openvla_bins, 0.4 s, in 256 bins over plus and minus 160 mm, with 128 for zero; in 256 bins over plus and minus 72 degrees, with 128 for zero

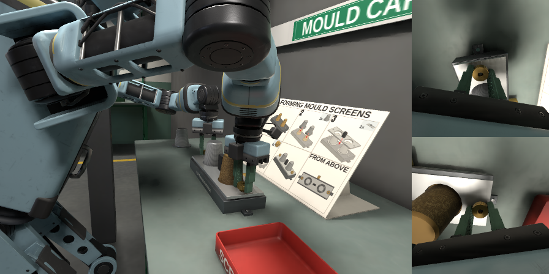R 95 123 611, -4 97 23, 59 21 -78, 29. L 5 54 889, -4 97 22, 99 6 -9, 28. Base. Camera 318, 4 -97 -23

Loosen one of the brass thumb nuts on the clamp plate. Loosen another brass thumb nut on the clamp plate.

129 128 128 128 128 128 102 129 128 128 128 128 128 91 128 128 128
